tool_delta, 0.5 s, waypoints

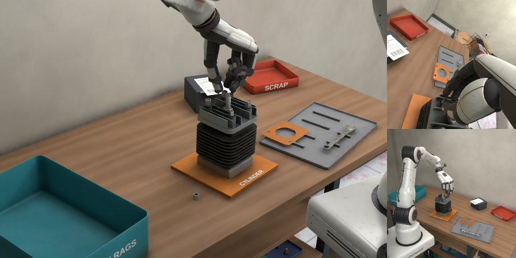R 95 684 1446, -2 100 1, 85 1 53, 13, tips 21 49 176, 34 83 178, 8 84 178, -14 57 93, -30 56 82. Base. Camera 904, 1 49 87, 100 -2 0

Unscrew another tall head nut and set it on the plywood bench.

R503502500499499625501t500500500i500500500m500500500r500500501l500500502 B500500500
